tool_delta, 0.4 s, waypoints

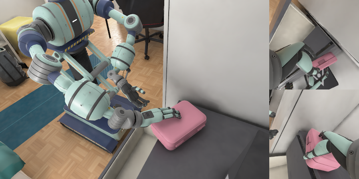R 44 628 416, 34 94 10, 89 -35 30, 96, tips 36 17 127, 15 132 105, -4 133 106, -15 131 104. L -14 625 573, 66 -34 -67, -24 -94 25, 43, tips 15 -18 124, 21 -76 126, 4 -76 125, -12 -77 122. Camera 1385, -7 70 71, 99 10 0

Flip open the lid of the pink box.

R516502495508497512500t500500500i500501500m500500500r500501500 L500498501500500500501t500500500i500502499m500500500r500500500
